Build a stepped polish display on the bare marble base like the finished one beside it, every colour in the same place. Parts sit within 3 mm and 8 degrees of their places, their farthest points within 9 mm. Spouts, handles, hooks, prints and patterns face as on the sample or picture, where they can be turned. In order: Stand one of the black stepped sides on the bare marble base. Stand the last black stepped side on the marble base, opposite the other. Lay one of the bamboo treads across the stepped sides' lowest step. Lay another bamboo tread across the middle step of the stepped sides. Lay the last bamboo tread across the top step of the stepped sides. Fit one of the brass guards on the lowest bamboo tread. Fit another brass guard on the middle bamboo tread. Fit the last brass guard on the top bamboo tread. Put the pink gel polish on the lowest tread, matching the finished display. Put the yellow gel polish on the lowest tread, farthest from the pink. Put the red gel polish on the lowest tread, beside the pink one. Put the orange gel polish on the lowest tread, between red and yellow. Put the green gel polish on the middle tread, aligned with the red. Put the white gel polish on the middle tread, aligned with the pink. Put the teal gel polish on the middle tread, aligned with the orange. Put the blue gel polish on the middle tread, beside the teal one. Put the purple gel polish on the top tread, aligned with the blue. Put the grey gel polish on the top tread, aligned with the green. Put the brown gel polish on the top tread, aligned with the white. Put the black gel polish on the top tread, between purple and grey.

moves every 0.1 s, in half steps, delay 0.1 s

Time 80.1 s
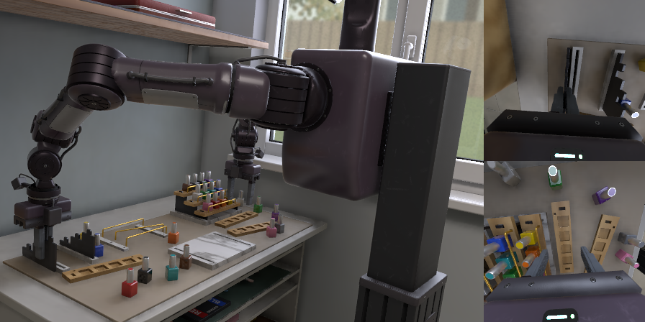C511 R505604614500600500584500445064e572500605 L396611494500600500557500582004e441508444

L503416500500498500500
L507420502500494500500
L513438502499488498500
L519462507499482498500
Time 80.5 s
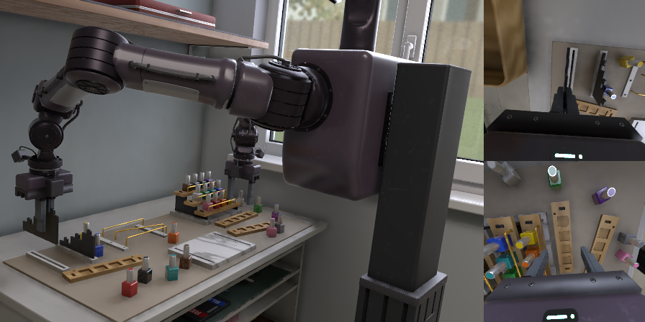C511 R506604614500600500584500445064e572500605 L397595495499600501554500584004e442502440

L523480509500478500500
L517490504500484500500
hold
hold
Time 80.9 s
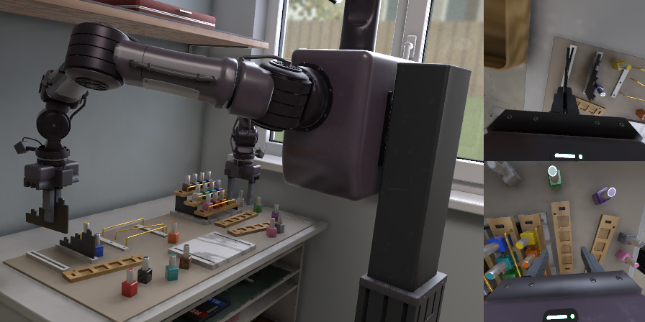C511 R505604614500600500584500445064e572500605 L400591496500600500543500590004e443500438

hold
hold
hold
L503500500
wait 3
L517498504500484500500e499498508
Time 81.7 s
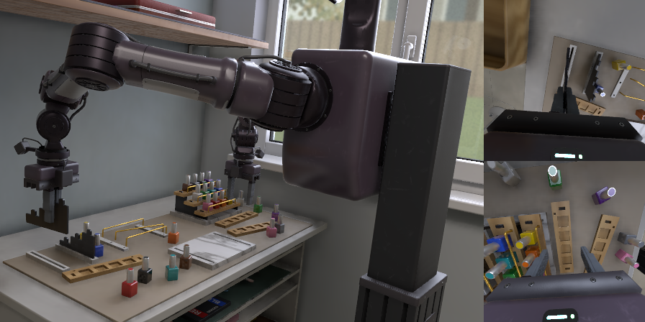C511 R505604614500600500584500445064e572500605 L400592496500600500544500590004e442500438

L530496511500468500500e500500503
L536494514500462500500e500502503
L539496514500462500500
L537498513500464500500
